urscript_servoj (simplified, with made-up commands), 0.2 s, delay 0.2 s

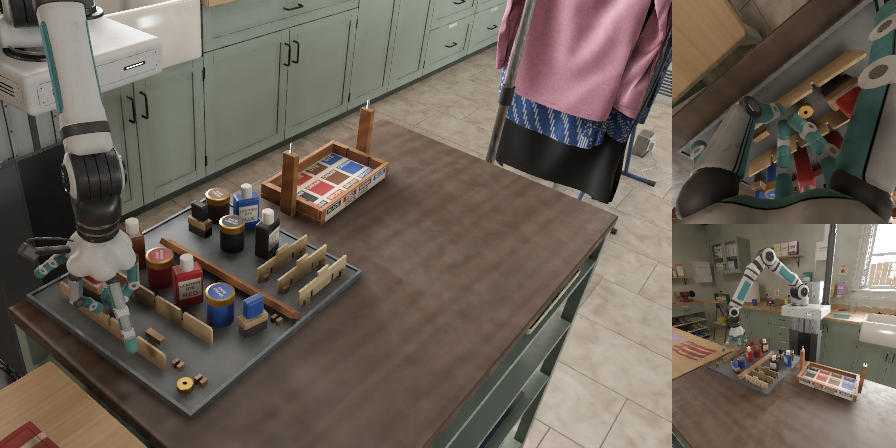R joints 28 44 102 -4 38 -114, 507 -249 947, -9 0 -100, 2 100 0, 8, tips 0 -12 144, 111 -36 130, 7 10 145, -7 10 145, -112 -36 131. Torso joints 822. Base. Camera 1215 -725 1683, -43 70 -57, 82 57 9
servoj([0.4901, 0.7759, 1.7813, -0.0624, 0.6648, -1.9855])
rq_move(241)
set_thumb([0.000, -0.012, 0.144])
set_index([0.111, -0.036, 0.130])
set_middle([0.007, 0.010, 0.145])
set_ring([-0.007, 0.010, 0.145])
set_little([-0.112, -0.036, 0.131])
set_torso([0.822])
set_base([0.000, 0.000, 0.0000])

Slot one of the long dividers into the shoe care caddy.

servoj([0.4923, 0.8079, 1.7731, -0.0645, 0.6406, -1.9841])
rq_move(231)
set_thumb([0.000, -0.015, 0.147])
set_index([0.113, -0.037, 0.129])
set_middle([0.009, 0.013, 0.147])
set_ring([-0.009, 0.012, 0.147])
set_little([-0.113, -0.037, 0.129])
set_base([0.000, 0.000, -0.0001])
